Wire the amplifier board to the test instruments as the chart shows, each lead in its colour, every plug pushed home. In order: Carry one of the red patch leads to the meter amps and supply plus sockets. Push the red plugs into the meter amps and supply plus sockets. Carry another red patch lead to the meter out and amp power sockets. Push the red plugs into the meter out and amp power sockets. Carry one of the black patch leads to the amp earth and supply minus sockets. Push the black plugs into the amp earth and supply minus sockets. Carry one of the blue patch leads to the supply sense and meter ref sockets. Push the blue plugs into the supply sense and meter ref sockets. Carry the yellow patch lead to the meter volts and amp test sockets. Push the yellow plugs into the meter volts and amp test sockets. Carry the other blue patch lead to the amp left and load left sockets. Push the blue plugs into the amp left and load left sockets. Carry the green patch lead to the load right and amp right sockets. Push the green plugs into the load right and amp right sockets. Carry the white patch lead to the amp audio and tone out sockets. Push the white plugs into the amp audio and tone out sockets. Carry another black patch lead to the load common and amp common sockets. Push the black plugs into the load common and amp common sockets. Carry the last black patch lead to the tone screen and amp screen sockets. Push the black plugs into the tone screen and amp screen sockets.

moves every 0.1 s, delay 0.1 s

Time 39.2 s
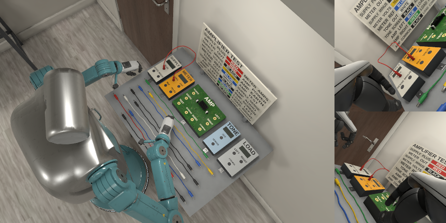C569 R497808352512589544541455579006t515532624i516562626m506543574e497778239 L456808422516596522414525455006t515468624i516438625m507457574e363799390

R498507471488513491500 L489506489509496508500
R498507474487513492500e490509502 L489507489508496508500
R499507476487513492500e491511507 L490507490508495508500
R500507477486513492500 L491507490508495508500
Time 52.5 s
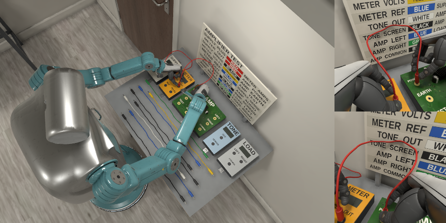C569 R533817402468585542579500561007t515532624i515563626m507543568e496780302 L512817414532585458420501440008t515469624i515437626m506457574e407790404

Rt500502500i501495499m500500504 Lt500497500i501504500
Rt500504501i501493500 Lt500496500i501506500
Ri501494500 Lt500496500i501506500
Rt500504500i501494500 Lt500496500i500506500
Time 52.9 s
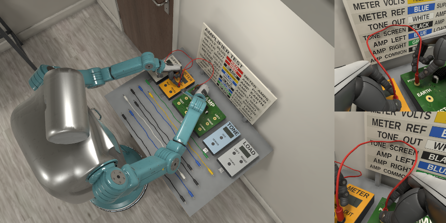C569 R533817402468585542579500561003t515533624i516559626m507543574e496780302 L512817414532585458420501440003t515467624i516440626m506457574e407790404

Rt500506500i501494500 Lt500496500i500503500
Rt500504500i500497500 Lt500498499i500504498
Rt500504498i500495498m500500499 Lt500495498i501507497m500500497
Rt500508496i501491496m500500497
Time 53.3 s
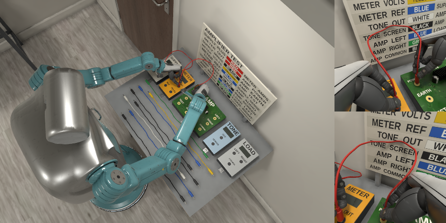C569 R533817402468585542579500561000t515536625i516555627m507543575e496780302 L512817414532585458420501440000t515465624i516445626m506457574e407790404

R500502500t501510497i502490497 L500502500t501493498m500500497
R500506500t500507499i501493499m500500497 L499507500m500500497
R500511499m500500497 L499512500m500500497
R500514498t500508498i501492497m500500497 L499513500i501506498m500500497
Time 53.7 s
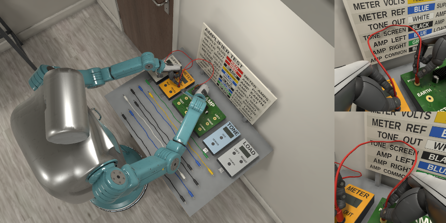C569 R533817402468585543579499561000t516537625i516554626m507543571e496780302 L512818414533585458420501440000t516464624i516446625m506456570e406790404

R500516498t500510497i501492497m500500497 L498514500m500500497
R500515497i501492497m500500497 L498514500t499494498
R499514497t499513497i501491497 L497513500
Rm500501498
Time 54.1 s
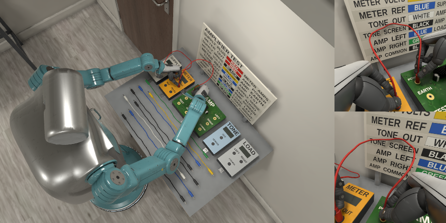C569 R534819401468584544579499561000t517535625i517552626m507543567e496780301 L512819414534584458420502440000t517464624i517446625m507456567e406790404

Rt499515496i502490497m500501498
Rt499516495i502488496m500501498
Rm500501498
hold
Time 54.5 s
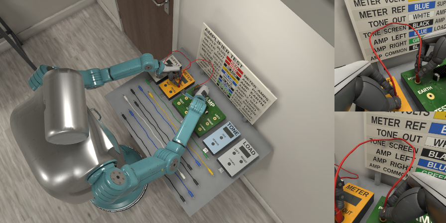C569 R534819401468584544579499561000t517536626i517552626m507545565e496780301 L512819414534584458420502440000t517464624i517446625m507456567e406790404

hold
hold
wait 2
R500506499t499514496i502489496 L499505500t499495499i501505499
R500501500t499507497i501496498m500499503 L500501500t498499500i500501500m500500502
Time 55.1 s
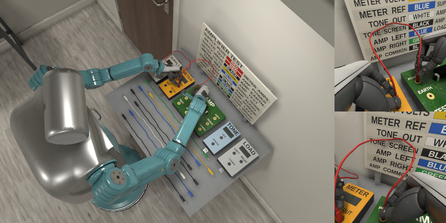C569 R534819401468584544579499561000t517536626i516552626m507545564e496780301 L512819414534584458420502440000t517464624i517446625m507456567e406790404

R500500500t499499499i499508501m500498508 L500500500t498503500i499495500
R500499499t498496499i498512501m500500507 L499499500t498504500i498493500m500500507
R500493494499500499500i498513500m499500506 L495493502501500501500i499493500
R499486487498499498500t499497499i498513498m500500504 L490486503502500501500
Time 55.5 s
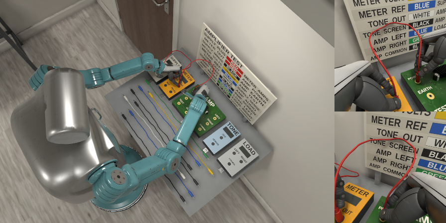C569 R534818401468585542579500561000t516534625i516556627m507544570e496780301 L511819414532585458420501440002t516466624i516442625m507457570e406790404

R496481476499498495500i500503498e508506472 L482481501505502500500
R491480467499496491500i500499499e509509460 L475480498508505499500
R487483463500492488500 L472482495511508497500
R486487462502490487500 L472487493513510494500
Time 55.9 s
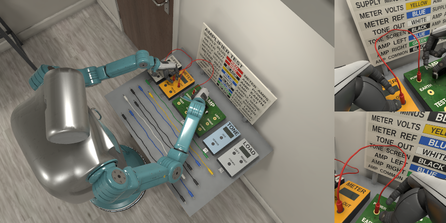C569 R531810390475589539576493564007t515532624i515563625m507544574e499784285 L503811415531588465417507444006t515468624i516438625m507456574e396791408

R486491461503490486500i500499500 L472491492513511493500
R486493460503490485500 L472494492513510493500
R485496458502491485500 L471496491514508494500
R485498455500494484500 L470498490515506495500
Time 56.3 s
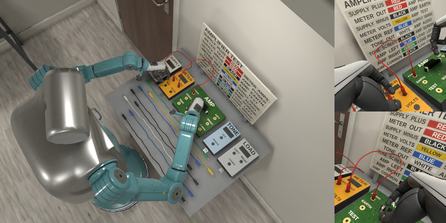C569 R527807375488591540565477573006t515532624i515562625m507544574e498787269 L492807412535591477412523458006t515468624i516438625m507456574e385792410

R487500454497498483500 L470500490517503498500
R489502456494501484500 L471502491517500501500
R492504460491504485500 L475504492516496504500
R494505465490507487500 L478506493515493506500
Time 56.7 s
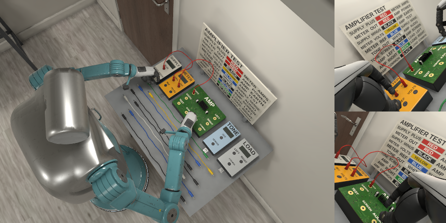C569 R522806355508593537554465576006t515532624i515562625m507544574e493786249 L479807409538593498411535470006t515468624i516438625m507456574e370793407

R496506469489509489500 L482506494514492508500
R498507472487510490500 L484506496514491509500
R499507475486510491500 L486507497513490510500
R499508478486510491500 L487507496512490510500
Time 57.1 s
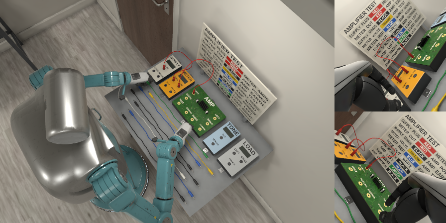C569 R521809341528594519557467575006t515532624i515562625m507544574e487787242 L470809407527594522411533467006t515468624i516438625m507456574e368797400

R500508479486510492500 L488508497511490511500
R500508480486510493500 L489508497511490512500
R500509481485510494500 L491509498511491512500
R501510482485510494500 L491509498510491512500
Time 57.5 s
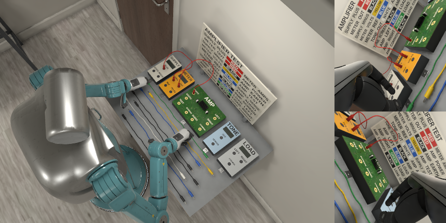C569 R521812329541591492566476572006t515532624i515562625m507544574e483791245 L464813406505591542412524458006t515468624i516438625m507456574e374801391

R501510483485509494500 L491510498510491513500
R501511484484509495500 L491511498510491513500
R502513483484509495500 L491512498510492513500e515501493
R502514483484508495500 L491514499509492514500
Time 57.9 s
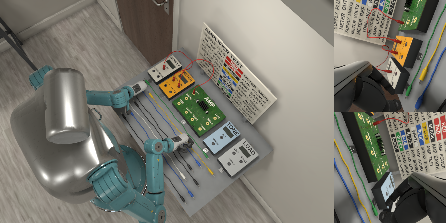C569 R522816322546584470573485567006t515532624i515562625m507544574e481793248 L459816406485584553415516450006t515468624i516438625m507456574e379802387

R502515483483507495500 L492515499509493514500
R502517483483506495500 L491517499510494514500
R501519484484505494500e500502505 L491520498510496514500
R500521485485503494500 L492521498510497513500
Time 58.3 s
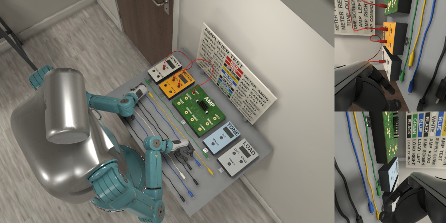C569 R523822313547570446579495561006t515532624i515562625m507544574e480795252 L455822406463570561418506443006t515468624i516438625m507456574e384803384

R500520488488502495500 L493520499509498510500
R500518491491501496500 L495517499507499507500
R500510495495500498500 L497510499504500504500
L499504500
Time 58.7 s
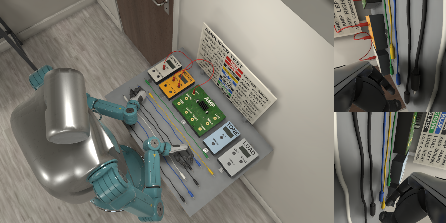C569 R523830307550554432581499559006t515532624i515562625m507544574e479796253 L451830406451554568419501441006t515468624i516438625m507456574e387803381

R500501500
hold
R500501500
R501506498 L499503501499501500500
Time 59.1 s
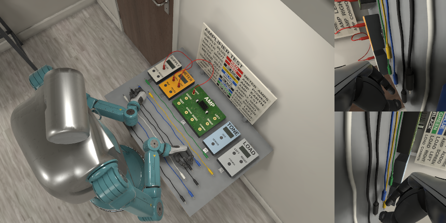C569 R523831307550553432581500559006t515532624i515562625m507544574e479796253 L451831406450553569419501441006t515468624i516438625m507456574e387803381

R502511497499500500500 L498506502
R502511497 L498507502
R502507499500499500500 L498507502
R502503500 L498506502499501500500
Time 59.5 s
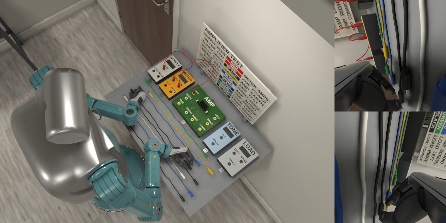C569 R523834306550552431581500559006t515532624i515562625m507544574e478796253 L450833406451553569419500442006t515468624i516438625m507456574e385803381

R502502501500499501500 L499505501
R501502500 L499504501500500500500
R500503499500500500500t500501500 L500504501
R499503499 L500503500
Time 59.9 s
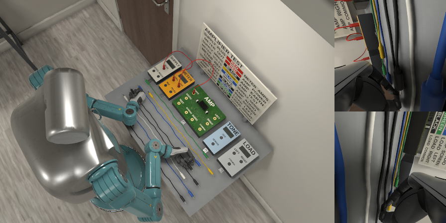C569 R524835306551553432580501560006t515532624i515562625m507544574e479796253 L450835407451554569418500442006t515468624i516438625m507456574e384803382

R499502500 L500502500
Ri500499500
Rt501504499i501495499m500500499 Li500501500
Rt501508498i501491497m500500497 L500501500
